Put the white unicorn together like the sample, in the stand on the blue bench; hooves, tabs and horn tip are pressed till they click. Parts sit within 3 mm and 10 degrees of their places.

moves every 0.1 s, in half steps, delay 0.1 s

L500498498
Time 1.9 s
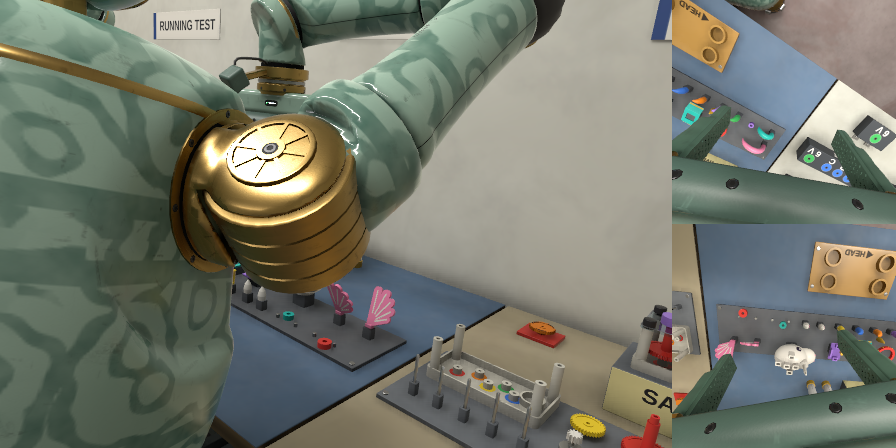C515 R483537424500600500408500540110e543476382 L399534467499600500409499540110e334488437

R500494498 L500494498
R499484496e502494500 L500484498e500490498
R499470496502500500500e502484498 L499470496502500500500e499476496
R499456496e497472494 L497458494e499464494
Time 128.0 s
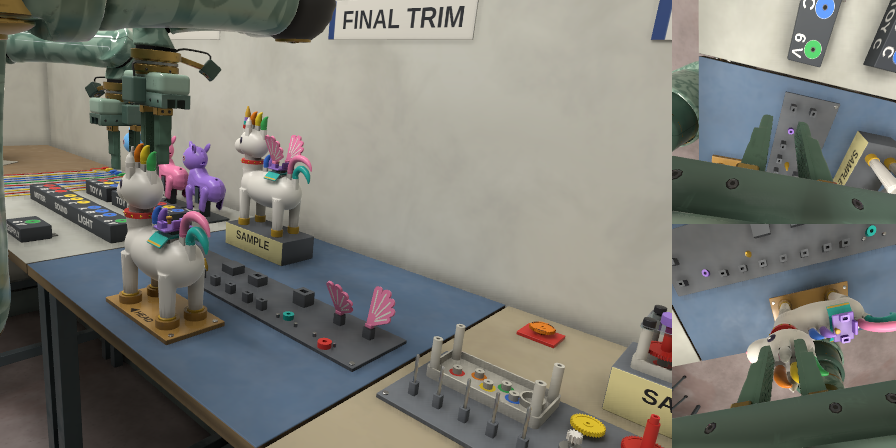C515 R434534445499600499575500434023e488478395 L402545499500600500568500573025e330491487

R500488498
R500464498
R504450497500496500508
R513456491500492500500
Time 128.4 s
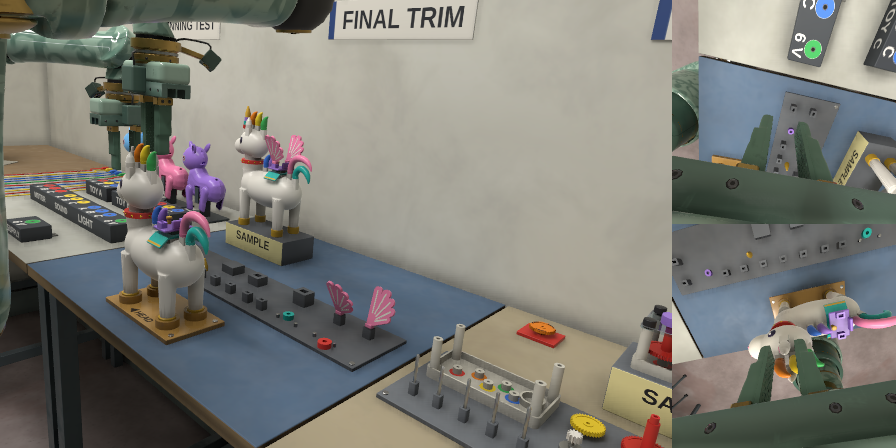C515 R435527445499600499576500435023e488474395 L402545499500600500568500573025e330491487

R524468487500482500500
R535484483500472500500
R539496480500468500500
R537500481500468500500
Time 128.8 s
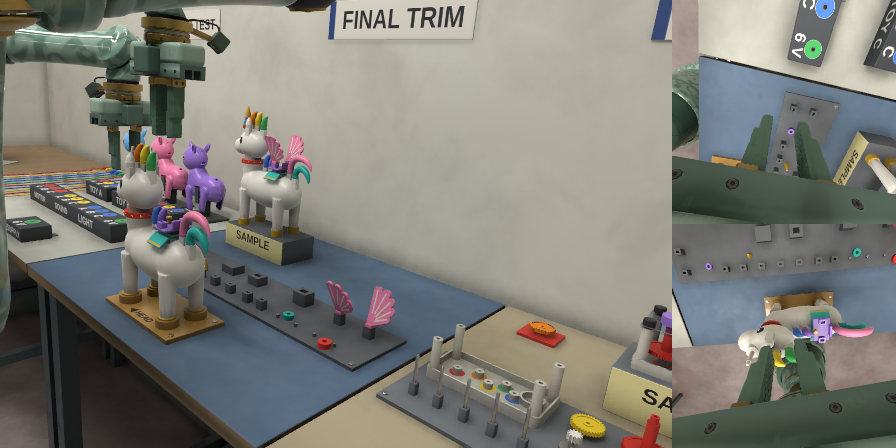C515 R441524442499600499586500449031e493470390 L402545499500600500568500573025e330491487

R537508481500470500500
R541518478500474500500
R543526478500472500500
R539528480500468500500
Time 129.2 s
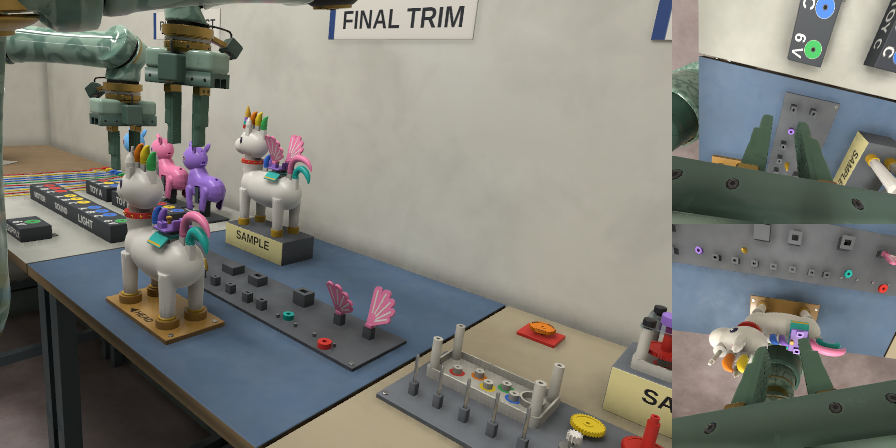C515 R451528437499600499596501473031e499471383 L402545499500600500568500573025e330491487

R537530481500466500500
R541534480500466500500
R545538479500466498500
R544538477500464498500
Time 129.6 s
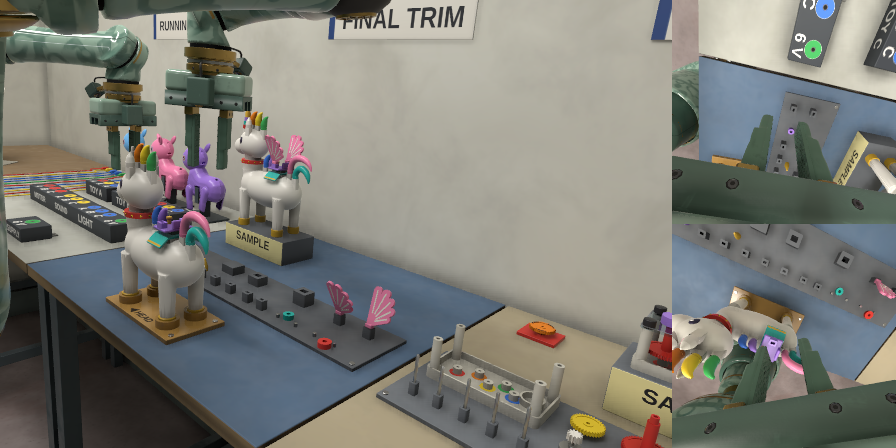C515 R459535433499600499600500496031e505473376 L402545499500600500568500573025e330491487

R544538477500464500500
R544538477500464500500
R546538477500464500500
R544538477500466500500
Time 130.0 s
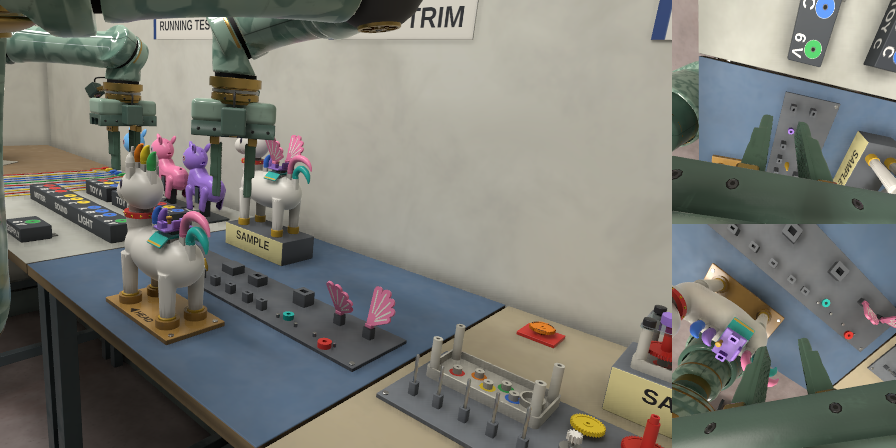C515 R469543429500600499597501523031e510476369 L402545499500600500568500573025e330491487

R544538477500464500500
R544536477500464500500
R546538477500464500500
R546538477502464500500
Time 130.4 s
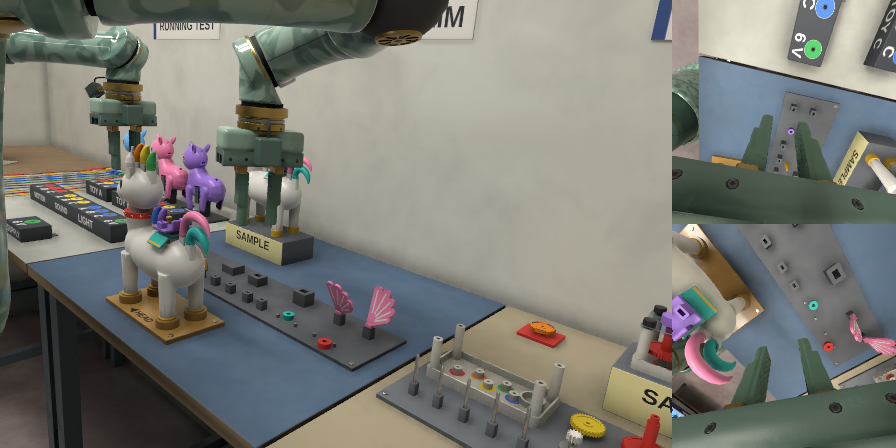C515 R480552424499600499587501548031e513479361 L402545499500600500568500573025e330491487

R544538477502464500500
R544538477500466498500
R545538479500466498500
R545538479500464500500
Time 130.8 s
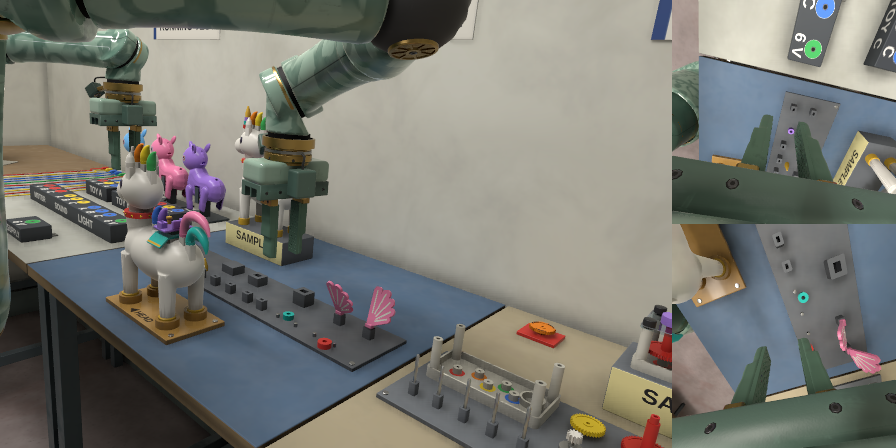C515 R491562418500600499569501573031e515482355 L402545499500600500568500573025e330491487

R544538477500464500500
R544538477500464500500
R541536480500464500500
R535536483502464500500
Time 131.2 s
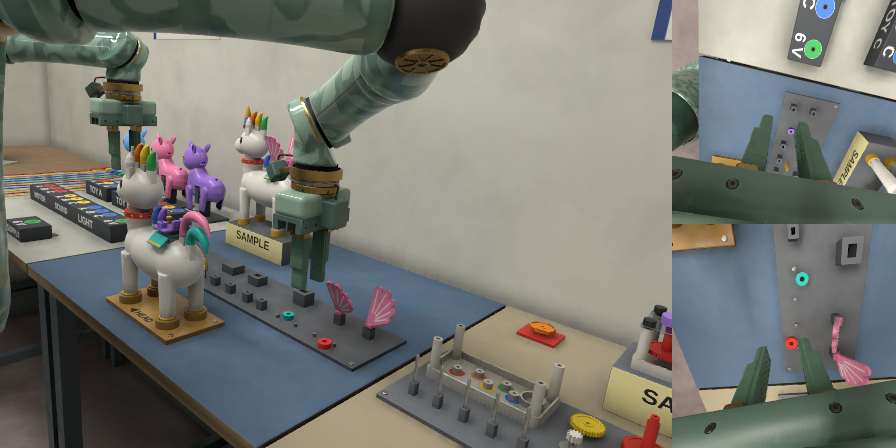C515 R499569414500600499549501587031e516485349 L402545499500600500568500573025e330491487

R528540486502472500500
R522550488
R513554491
R506546497500500500500
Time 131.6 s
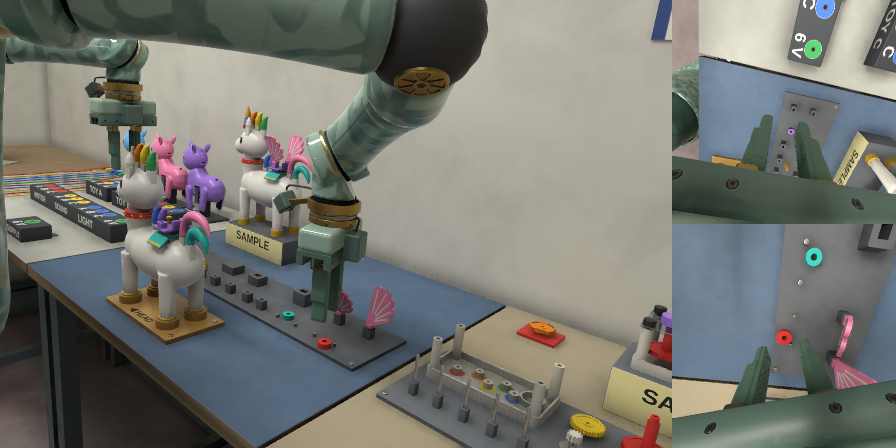C515 R504581412500600500538500593031e516490348 L402545499500600500568500573025e330491487

R502530500
hold
R498502500
hold
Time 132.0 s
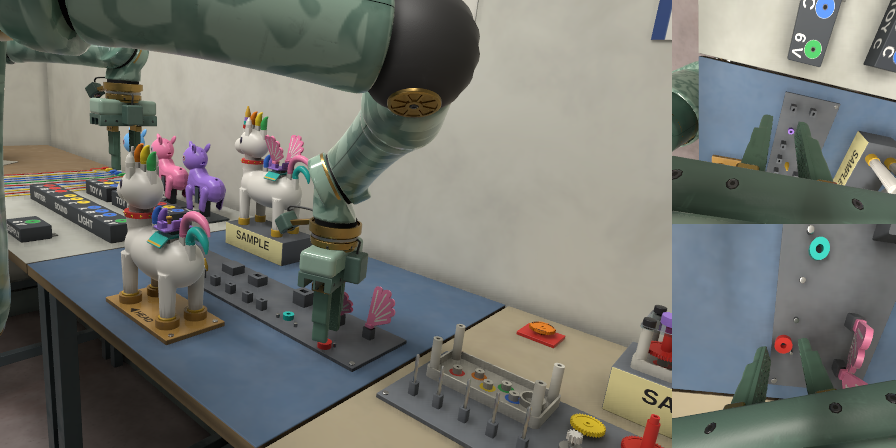C515 R504584412500600500538500593031e516492349 L402545499500600500568500573025e330491487

hold
R500508498
R500516498
R498520498
R498516500
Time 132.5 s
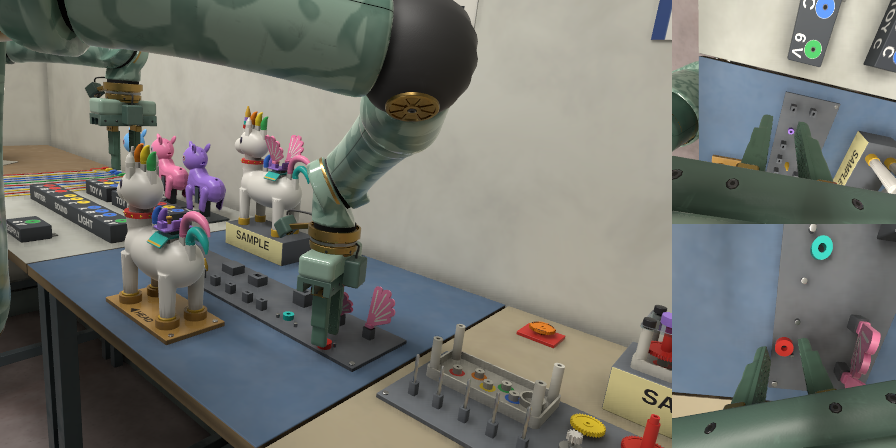C515 R504587412500600500538500593031e516494350 L402545499500600500568500573025e330491487

R500510500
hold
hold
R500498498500500500468
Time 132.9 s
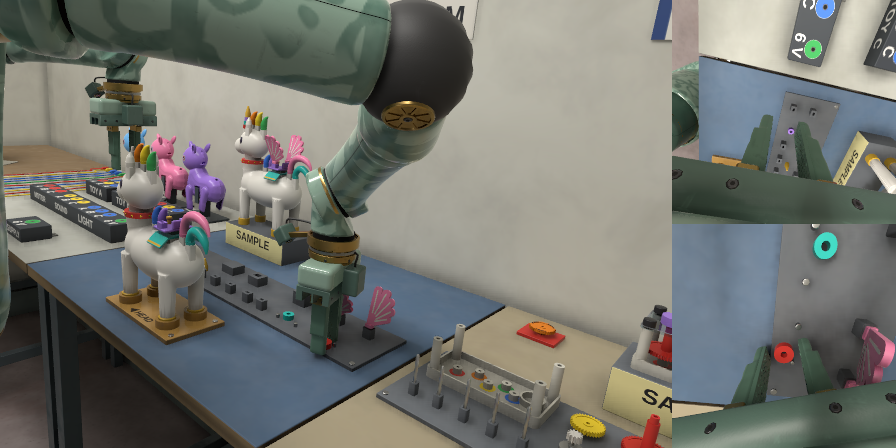C515 R504589412500600500538500593031e515495350 L402545499500600500568500573025e330491487

hold
hold
hold
R498496500
R496476501
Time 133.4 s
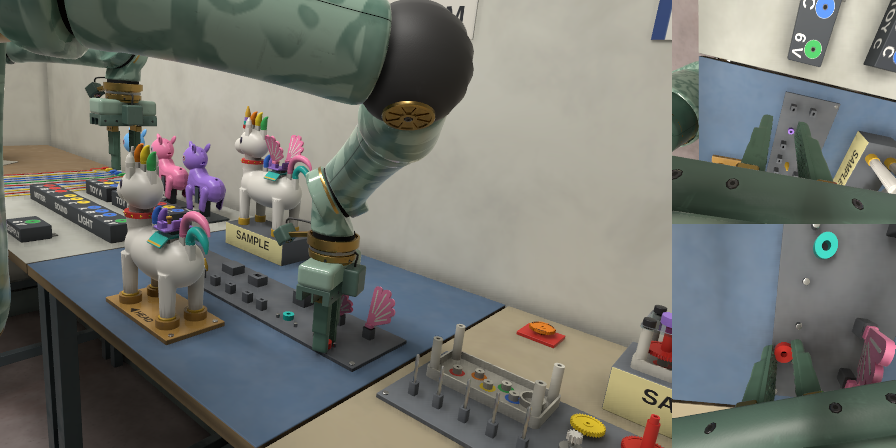C515 R504588411500600500538500593017e515495350 L402545499500600500568500573025e330491487

R493452503
R472434512500502500500
R449428520500506500500
R436428527498508500500
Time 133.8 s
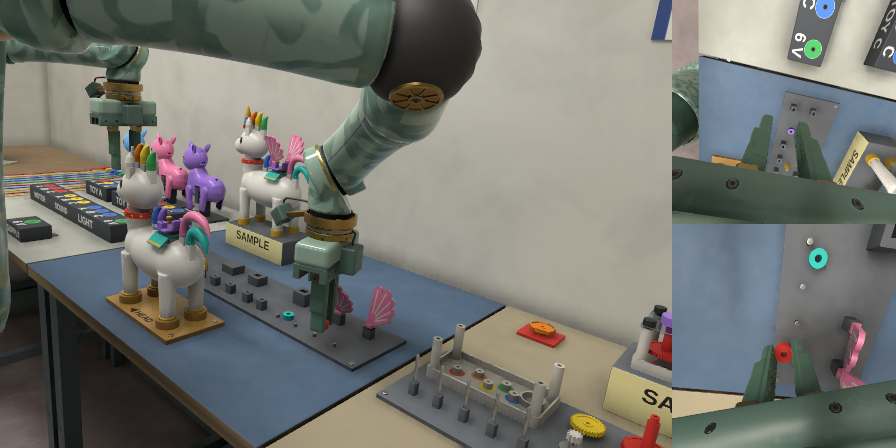C515 R500577413500600500539500592017e516488350 L402545499500600500568500573025e330491487

R430430530498508500500
R428430530500508500500
R430432530500508500500
R430432530500510500500
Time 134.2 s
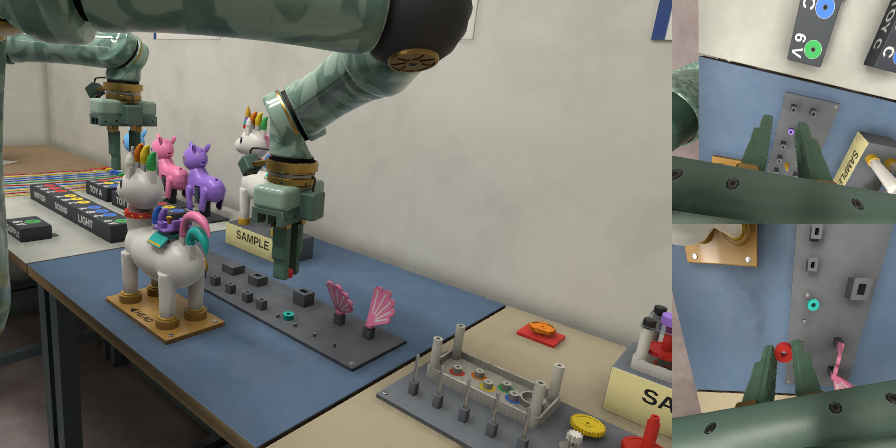C515 R485562420500600500545500589017e514481359 L402545499500600500568500573025e330491487

R428432530500510500500
R428432530498508500500
R430432530500508500500
R430432530500508502500
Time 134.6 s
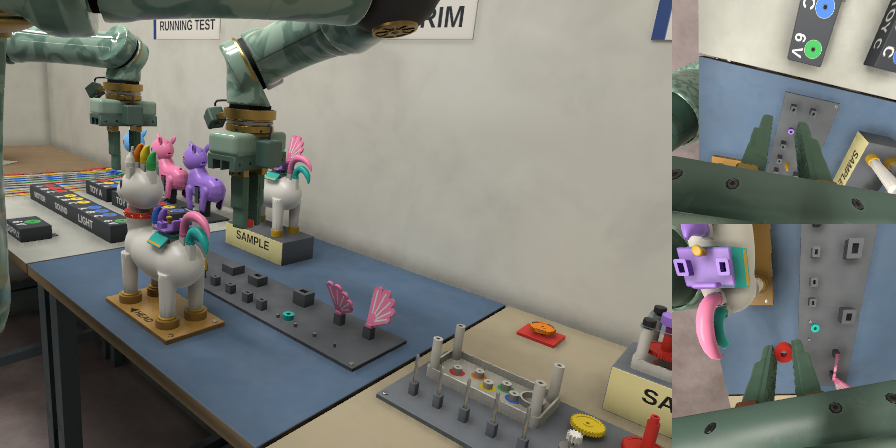C515 R470547427501600499551500586017e509474370 L402545499500600500568500573025e330491487

R430432530500508502500
R430432530500508500500
R428434530500508500500
R436442527500508500500
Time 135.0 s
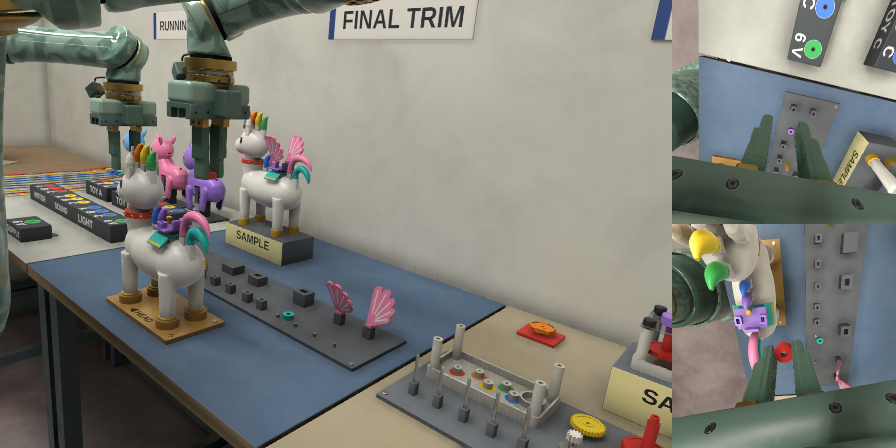C515 R454532433501600499556500583017e500466380 L402545499500600500568500573025e330491487

R442454526500508500500
R438470526500508502500
R430486530500508502500
R423498531500510500500
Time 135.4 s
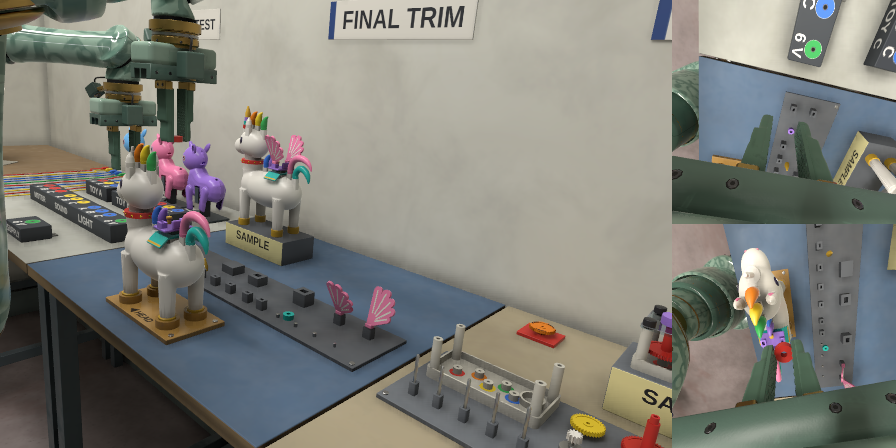C515 R440524439500600499561501579017e491463390 L402545499500600500568500573025e330491487

R423504531500510500500
R441514524502506500500
R468520514
R489514504
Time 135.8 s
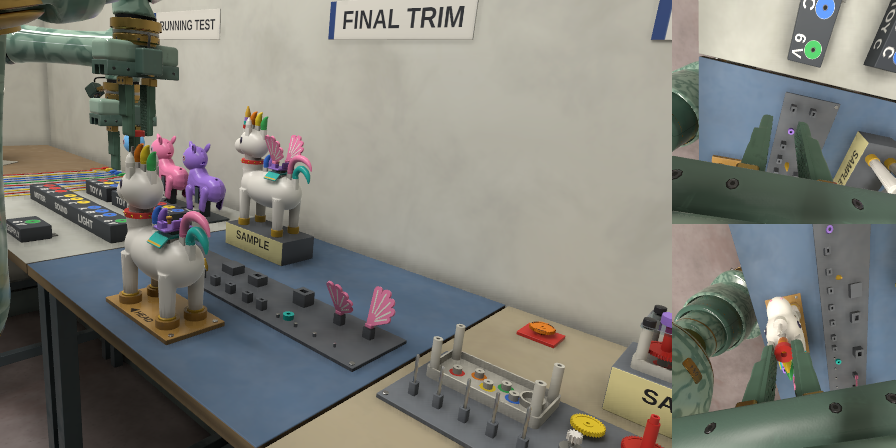C515 R426526445501600499566501575017e481465398 L402545499500600500568500573025e330491487

R496506501
hold
hold
R502502500
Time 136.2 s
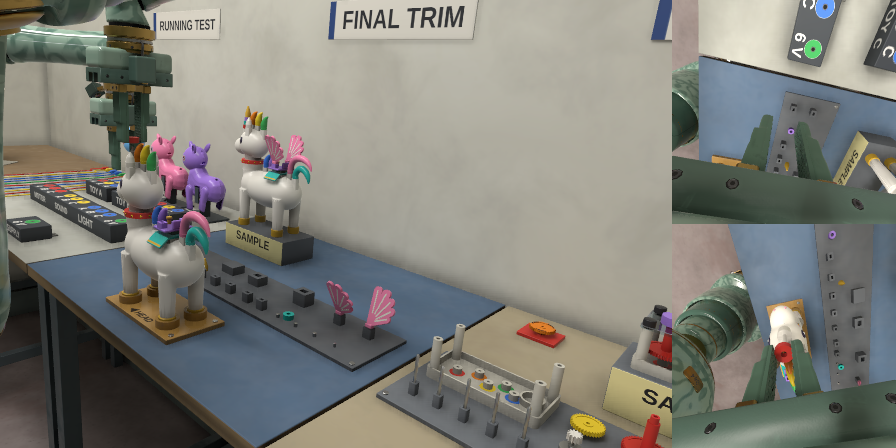C515 R425527446500600499566500575017e480465399 L402545499500600500568500573025e330491487

R502506498
R500512498
R500516500
R500512500
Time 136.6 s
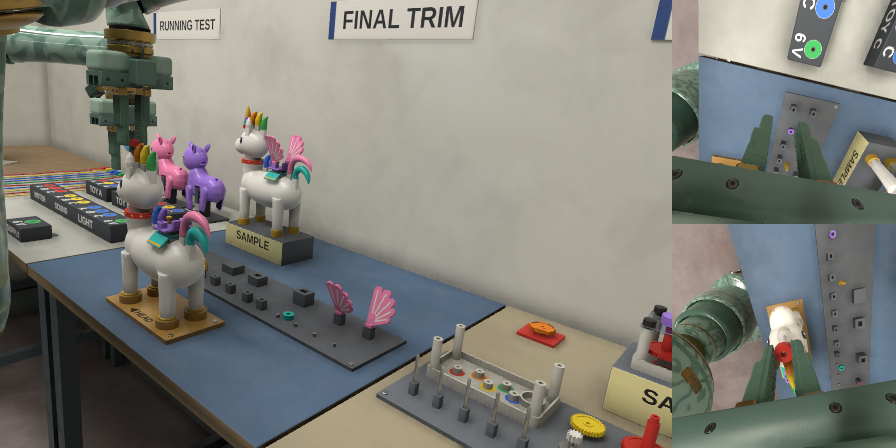C515 R425529446500600499566500575017e481467399 L402545499500600500568500573025e330491487

R500504498
hold
hold
R500512498
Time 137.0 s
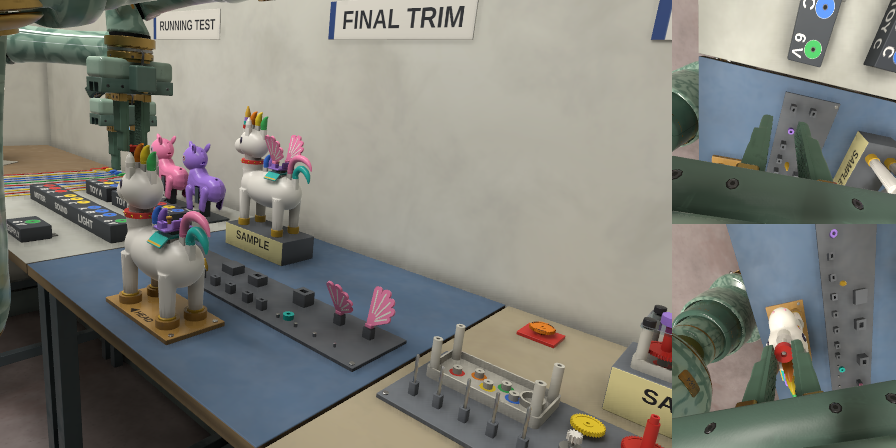C515 R425530446500600499566500575017e481467399 L402545499500600500568500573025e330491487

R500526500
R500530500
R500524500
R500514498
